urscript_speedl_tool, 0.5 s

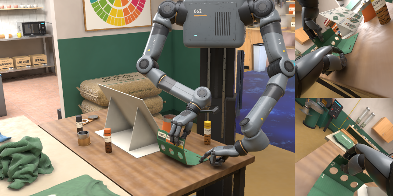R 116 548 1299, -20 97 -15, -76 -25 -60, 6, tips 16 43 121, 25 66 123, 6 65 124, -14 43 57. L 263 670 1297, -31 94 9, 90 33 -28, 0, tips 35 -77 95, 30 -111 120, 6 -40 65, -13 -37 59. Base. Camera 1459, -1 26 96, 100 3 0

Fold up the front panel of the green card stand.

speedl(in_tool([0.001, 0.016, -0.007, 0.07, 0.01, 0.00]), a=5) # right
rq_move(212) # right
set_thumb([0.002, -0.024, 0.004]) # right
set_index([-0.001, -0.002, 0.002]) # right
set_middle([0.000, 0.000, 0.002]) # right
set_ring([0.000, -0.005, 0.016]) # right
speedl(in_tool([0.000, 0.000, 0.000, 0.00, 0.00, 0.00]), a=5) # left
rq_move(255) # left
set_thumb([0.000, 0.000, 0.000]) # left
set_index([0.000, 0.000, 0.000]) # left
set_middle([0.000, 0.000, 0.000]) # left
set_ring([0.000, 0.000, 0.000]) # left
set_base([0.000, 0.000, 0.000])
